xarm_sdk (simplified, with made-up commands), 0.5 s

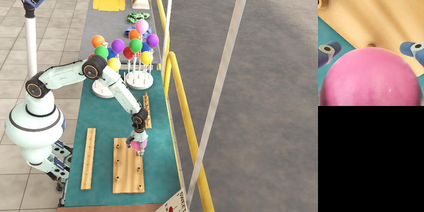R 474 -294 75, 1 0 -100, -10 99 0, 94, tips 0 -56 147, 47 27 147, -47 27 147. Base. Camera 161 -1459 1435, 25 72 -65, 96 -26 8
arm.set_servo_cartesian([473.8, -293.8, 74.7, -179.8, 0.3, -174.0])
arm.set_gripper_position(559)
arm.move_thumb(0.0, -56.0, 146.7)
arm.move_index(46.8, 27.3, 146.7)
arm.move_middle(-46.7, 27.2, 146.7)
base.move(0.0, 0.0, 0.0)

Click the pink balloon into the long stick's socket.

arm.set_servo_cartesian([473.6, -293.8, 74.8, -179.7, 0.4, -174.0])
arm.set_gripper_position(471)
arm.move_thumb(0.0, -49.2, 146.7)
arm.move_index(39.5, 22.9, 146.7)
arm.move_middle(-39.3, 22.8, 146.7)
base.move(0.1, 0.2, 0.0)
